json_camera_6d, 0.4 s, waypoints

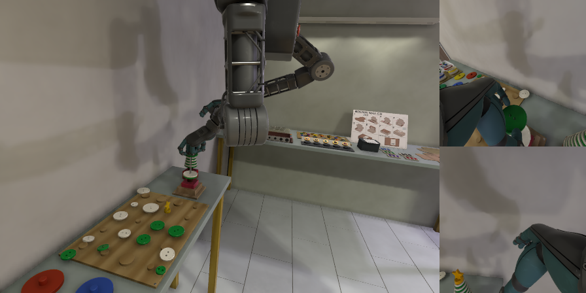R -44 -145 1164, -49 85 -17, -84 -42 34, 96, tips 15 -12 123, 21 106 124, 4 106 125, -13 107 122. L -117 32 940, -27 78 57, 79 -17 59, 31, tips 16 -15 109, 16 -78 108, 7 -45 63, -10 -43 56. Base. Camera 479, 7 -95 -30
{"right": {"position": [-0.044, -0.145, 1.164], "rotation": [-0.220, -0.314, -0.924, -0.842, -0.418, 0.342], "gripper": 0.096, "thumb": [0.015, -0.012, 0.123], "index": [0.021, 0.106, 0.124], "middle": [0.004, 0.106, 0.125], "ring": [-0.013, 0.107, 0.122]}, "left": {"position": [-0.117, 0.032, 0.940], "rotation": [-0.555, -0.608, 0.568, 0.788, -0.165, 0.593], "gripper": 0.031, "thumb": [0.016, -0.015, 0.109], "index": [0.016, -0.078, 0.108], "middle": [0.007, -0.045, 0.063], "ring": [-0.010, -0.043, 0.056]}, "base": [0.000, 0.000, 0.000]}

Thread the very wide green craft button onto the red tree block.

{"right": {"position": [-0.044, -0.145, 1.164], "rotation": [-0.220, -0.314, -0.924, -0.842, -0.417, 0.342], "gripper": 0.096, "thumb": [0.015, -0.012, 0.123], "index": [0.021, 0.106, 0.124], "middle": [0.004, 0.106, 0.125], "ring": [-0.013, 0.107, 0.122]}, "left": {"position": [-0.121, 0.089, 0.958], "rotation": [-0.555, -0.608, 0.567, 0.788, -0.166, 0.593], "gripper": 0.016, "thumb": [0.016, -0.026, 0.106], "index": [0.017, -0.068, 0.105], "middle": [0.007, -0.045, 0.064], "ring": [-0.010, -0.043, 0.056]}, "base": [0.000, 0.000, 0.000]}
